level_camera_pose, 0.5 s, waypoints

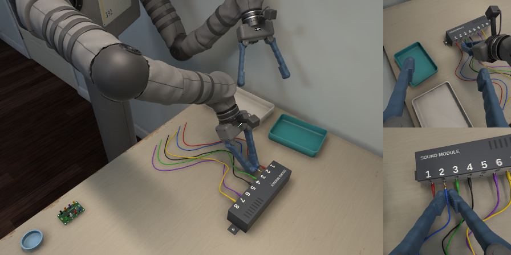R 175 688 565, 42 83 -37, -66 0 -75, 4. L 211 507 748, 18 73 -66, -98 5 -21, 124. Camera 718, 0 69 73, 100 0 0
R544672391542583463434500425004 L553627437518573434402505479124

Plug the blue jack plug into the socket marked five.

R535667382542583463434500425000
